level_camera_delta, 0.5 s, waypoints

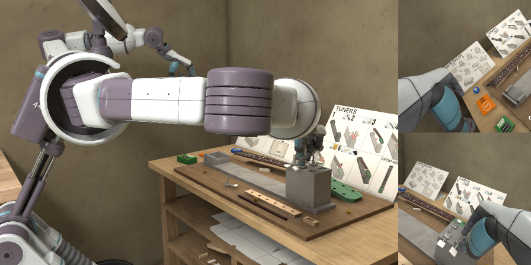R 322 386 1246, -5 94 33, 74 -19 64, 5, tips 21 40 153, 24 76 155, 9 54 93. L -82 214 1879, 0 100 0, -94 0 -35, 42, tips 21 -15 153, 21 -100 155, 9 -54 93. Base. Camera 566, -1 23 97, 100 4 0

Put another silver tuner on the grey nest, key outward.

R500500500501500501495t500505500i500494500m500500500 L500500500501501500501t500500500i500500500m500500500 B500501500
